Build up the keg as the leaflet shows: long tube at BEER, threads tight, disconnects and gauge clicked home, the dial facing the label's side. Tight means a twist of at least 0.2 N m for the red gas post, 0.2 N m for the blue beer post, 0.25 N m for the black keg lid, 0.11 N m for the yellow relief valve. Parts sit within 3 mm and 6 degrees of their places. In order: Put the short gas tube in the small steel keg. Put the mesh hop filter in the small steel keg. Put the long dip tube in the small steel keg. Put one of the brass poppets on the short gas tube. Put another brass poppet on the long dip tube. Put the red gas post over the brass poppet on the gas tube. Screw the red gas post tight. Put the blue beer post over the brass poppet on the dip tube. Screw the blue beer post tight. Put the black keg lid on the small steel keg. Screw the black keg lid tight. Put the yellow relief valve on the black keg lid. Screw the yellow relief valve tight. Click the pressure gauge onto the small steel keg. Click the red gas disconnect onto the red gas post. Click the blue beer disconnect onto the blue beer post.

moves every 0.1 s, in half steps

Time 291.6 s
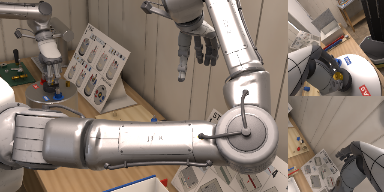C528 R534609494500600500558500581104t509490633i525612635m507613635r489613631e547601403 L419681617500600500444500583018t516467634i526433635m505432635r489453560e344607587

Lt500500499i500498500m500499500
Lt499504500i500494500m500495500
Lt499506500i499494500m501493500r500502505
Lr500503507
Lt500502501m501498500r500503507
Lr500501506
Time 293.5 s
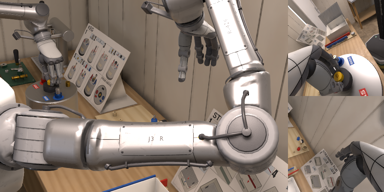C528 R535609494500600500558500581104t509490633i525612635m507613635r489613631e547602403 L420682617499600500433499574030t515472634i525426635m507426635r489457571e339605586

L495496497501430498500
L497496498499454497500
hold
hold
hold
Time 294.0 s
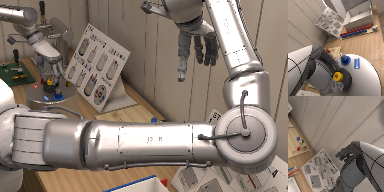C528 R534609494500600500558500581104t509490633i525612635m507613635r489613631e548602404 L419682617500600499409500542030t515472634i525427635m507426635r489457571e331601584

L499498497t500497500i500502500m500502500
Lt501494500i500505500m500505500
Li500506500m500508500
Lt501495500i500505500m500505500
Lt501495500i500505500m500501500
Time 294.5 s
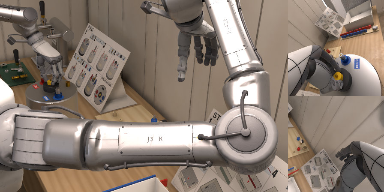C528 R534609494500600500558500581104t509490633i525612635m507613635r489613631e547602404 L419681617500600500409500542020t516467635i525432636m507431636r489457571e331601584

L498500499502502501500t500495498i500502499m500503498
L498500499502504501500t501485495i499506498m499508497r500500498
L498498499500508500500t502481493i499508497m499511496r500500497
L498498499500520500500t502481494r500500497
L500498500500532500500t502481494i499509497r500500497
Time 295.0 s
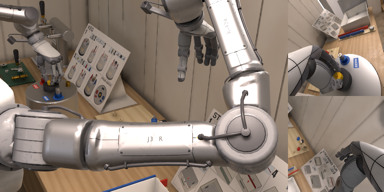C528 R534609494500600500558500581104t509490633i525612635m507613635r489613631e547602404 L419682617500600500413500549016t516465634i526434635m506432635r489457569e333602584

L500498500500538500500t501481494m500510496r500500497
L501498498500540500500t502478492i498510496m500511495r500500497
L501498498500540500500t502476491i498512496m500512495r500500497e544514513
L501498498500540500500t502474490r500499497
L501498498500532500500t502475490i498514495m500512495r500499497
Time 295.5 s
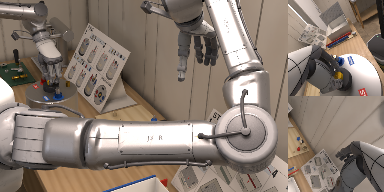C528 R534609494500600500558500581104t509490633i525612635m507613635r489613631e547601403 L419682617500600500434500575015t516465634i526432635m506434635r489456564e341606587

L498498496499522502500t502475490r500499497
L498498496502514501500t502475491m500509496r500499498
L498498496502510501500t502475491i498515495
Lt502475491r500498499
Lt502475490
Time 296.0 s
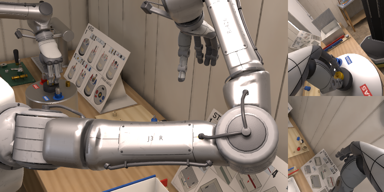C528 R534609494500600500558500581104t509490633i525612635m507613635r489613631e547601403 L420682617500600500443500582015t516464634i526432635m506435635r489454561e344607588

Lt501475491
Lt501475491
Lt501481493i498512496m500507497
Lt500493498i499504499m500502499
Lt500501500i500499500m500499500
hold
Li500499500m500499500
Lt500500499i500499500m500499500
Lt500502500i500497500m500497500
Lt499506500i500495500m500493500r500501503
Lt499506500i500497500m501492500r500501506
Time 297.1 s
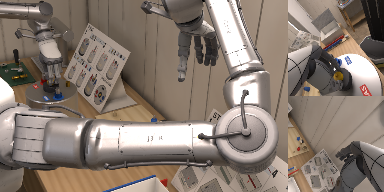C528 R534609494500600500558500581104t509490633i525612635m507613635r489613631e547601403 L420682617500600500444500583022t516468634i526429636m506432635r489453560e344607588

Lt499504500m501496500r500501506
Lt500501500r500501506
Lr500502505
Lr500502504
hold
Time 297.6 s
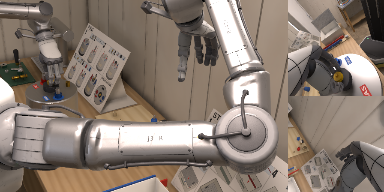C528 R534609494500600500558500581104t509490633i525612635m507613635r489613631e547601403 L420682617500600500444500583030t515473634i526426636m507426635r489456570e344607588

hold
L497494498t499504500i500496500m500496501
L497490498t499507500i500492500m500492501
L498484499t498509500i500490500m500490500
L499478497
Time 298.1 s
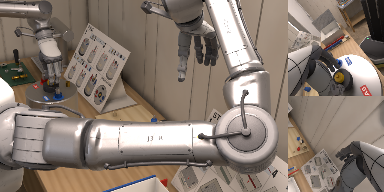C528 R534609494500600500558500581104t509490633i525612635m507613635r489613631e547601403 L419679617500600500444500583046t514480634i526418636m507418635r489457571e344606587

L499470497
L499464497
L498468499e507488500
L498478499e510486499
L498488499e509494501
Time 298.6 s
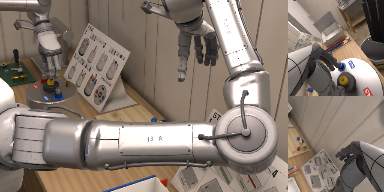C528 R534609494500600500558500581104t509490633i525612635m507613635r489613631e547601403 L420673617500600500444500583050t513482634i526416636m507416635r489457571e343603587

hold
hold
hold
B501501499
B505508493
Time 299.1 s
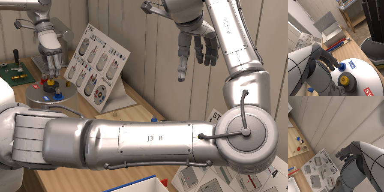C528 R534609494500600500558500581104t509490633i525612635m507613635r489613631e547601403 L420672617500600500444500583050t513482634i526416636m507416635r489457571e343602587

B513520481
B521532469
B527541461
B529543459
B527539463
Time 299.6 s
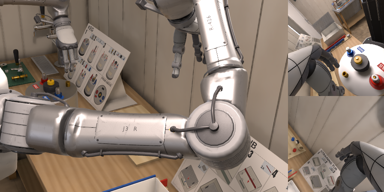C528 R532609499500600500568500574104t509490633i525612635m507613635r489613631e536601406 L434673635500600500455500589050t513482634i526416636m507416635r489457571e353603610

B520529472
B510516484
hold
hold
hold
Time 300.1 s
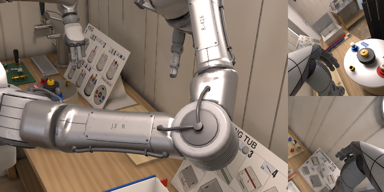C528 R532608497500600500571500571104t509490633i525612635m507613635r489613631e530601406 L439672637500600501458499591050t513482634i526416636m507416635r489457571e358602621

hold
hold
hold
hold
hold
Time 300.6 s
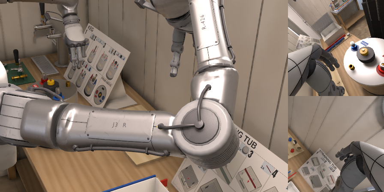C528 R532609499500600500571500571104t509490633i525612635m507613635r489613631e530601407 L439673639500600500458500591050t513482634i526416636m507416635r489457571e359602621

hold
hold
hold
Le499532504
Le494550506
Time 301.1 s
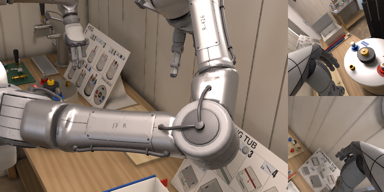C528 R532609498500600500571500571104t509490633i525612635m507613635r489613631e530601407 L439672638500600500458500591050t513482634i526416636m507416635r489457571e358604621

Le492560504
Le498562506
Le499564502
Le503562499
Le507568497
